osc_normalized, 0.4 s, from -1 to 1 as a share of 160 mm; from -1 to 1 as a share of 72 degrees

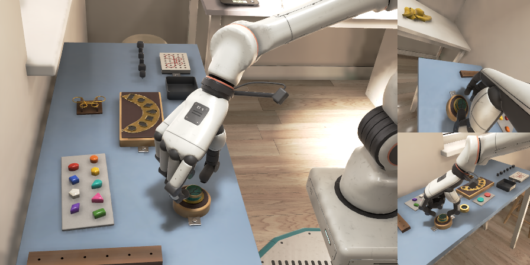R 517 156 44, 0 0 -100, 64 77 0, 25, tips 23 34 154, 24 99 156, 9 62 106, -14 57 94, -31 56 84. Base. Camera 596 865 684, -9 -81 -57, -100 6 8

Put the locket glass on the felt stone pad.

[0.002, -0.001, -0.047, 0.000, 0.000, 0.000, 0.63, 0.000, 0.000, 0.000, 0.000, 0.000, 0.000, 0.000, 0.000, 0.000, 0.000, 0.000, 0.000, 0.000, 0.000, 0.000, 0.000, 0.000, 0.000]
